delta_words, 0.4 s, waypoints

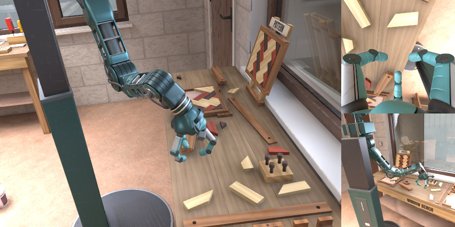R 6 562 758, 0 100 1, -98 0 18, 51, tips 0 -34 139, 29 17 139, -29 17 138. Base. Camera 1479, -5 48 88, 100 10 0

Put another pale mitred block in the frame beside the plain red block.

R left 11 down 24 near 95 tipnear 1 cw 26 open 1t500500500i500500500m499500500 B500500500
